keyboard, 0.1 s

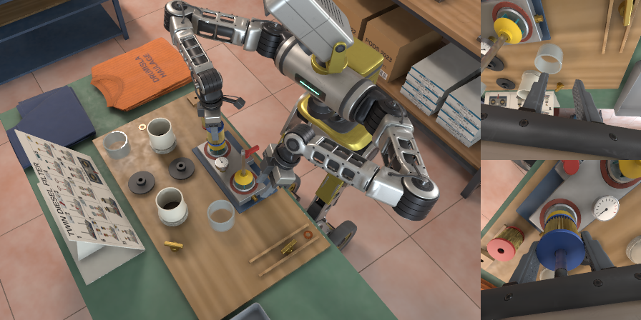R -105 1102 880, 0 100 0, 6 0 -100, 57. L 38 1045 630, -41 91 -8, 20 0 -98, 36. Base. Camera 1262, -2 82 57, 100 2 0

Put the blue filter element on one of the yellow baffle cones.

R> x7 L> d4 f6 s8 e1 l1
